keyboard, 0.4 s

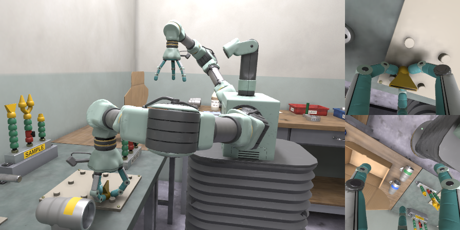R -5 50 1249, 0 100 0, -15 0 -99, 142, tips 0 -82 147, 71 41 147, -71 41 147. L -178 371 638, 0 100 0, -70 0 72, 23, tips 0 22 133, 16 -9 133, -16 -9 133. Base. Camera 384, 1 19 98, 100 -3 0

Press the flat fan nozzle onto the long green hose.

L> r31 w23 x18 thumb 0 -4 -3 index -7 5 -6 middle 8 5 -6
